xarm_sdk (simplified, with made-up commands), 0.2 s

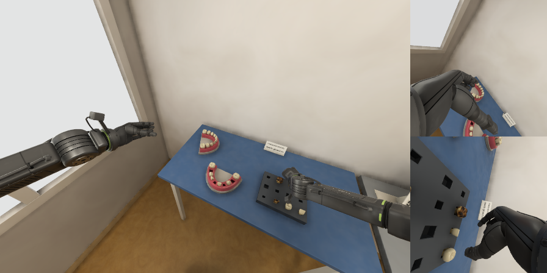R 544 -403 107, 21 -66 -72, 92 39 -8, 34, tips 13 7 105, 12 72 106, 6 36 62, -8 34 56, -18 33 50. L 505 207 430, 37 -89 -26, -85 -44 29, 81, tips 13 10 103, 18 -89 104, 3 -89 105, -11 -90 102, -24 -88 86. Base. Camera 137 5 739, 74 4 -67, 6 -100 0
right.set_servo_cartesian([544.5, -403.3, 107.2, -173.4, 43.8, 117.3])
right.set_gripper_position(358)
right.move_thumb(12.5, 7.4, 104.7)
right.move_index(12.3, 71.7, 105.5)
right.move_middle(5.5, 36.3, 62.1)
right.move_ring(-8.1, 33.6, 55.5)
right.move_little(-18.1, 32.9, 50.0)
left.set_servo_cartesian([505.4, 207.5, 429.7, 131.8, -67.1, -16.7])
left.set_gripper_position(850)
left.move_thumb(12.7, 10.3, 103.3)
left.move_index(17.8, -89.0, 104.3)
left.move_middle(3.3, -89.5, 105.3)
left.move_ring(-10.6, -90.1, 102.1)
left.move_little(-23.6, -87.9, 85.7)
base.move(0.0, 0.0, 0.0)

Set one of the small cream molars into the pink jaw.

right.set_servo_cartesian([541.4, -430.8, 104.4, -175.3, 44.2, 104.0])
right.move_thumb(12.6, 7.2, 104.7)
right.move_index(12.3, 71.8, 105.5)
right.move_middle(5.5, 36.4, 62.0)
right.move_ring(-8.1, 33.6, 55.6)
right.move_little(-18.0, 32.9, 49.8)
base.move(0.0, -0.1, 0.0)
